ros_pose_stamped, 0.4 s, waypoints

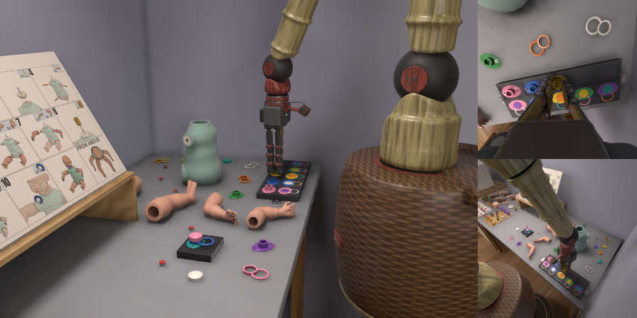R 312 -282 45, 0 1 -100, -44 -90 0, 18. Base. Camera 460 936 437, -3 -96 -29, -100 4 -1
pose: {position: {x: 0.3117, y: -0.2819, z: 0.0454}, orientation: {x: -0.974, y: 0.228, z: 0.003, w: 0.003}}
gripper: {position: 0.0184}
base: {forward: 0.0000, left: 0.0000, turn_left: 0.000}

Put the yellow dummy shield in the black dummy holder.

pose: {position: {x: 0.3108, y: -0.2817, z: 0.0418}, orientation: {x: -0.974, y: 0.227, z: 0.001, w: 0.003}}
gripper: {position: 0.0143}
base: {forward: -0.0001, left: -0.0002, turn_left: 0.000}
